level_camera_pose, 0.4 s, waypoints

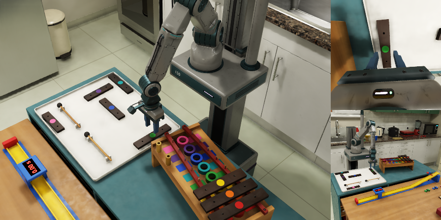R -59 1115 1090, 1 100 1, -64 0 76, 43. Base. Camera 1181, 0 68 73, 100 0 0
R485779523501600501436500576043 B500500500

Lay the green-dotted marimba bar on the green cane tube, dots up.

R486791522500600501436500577043
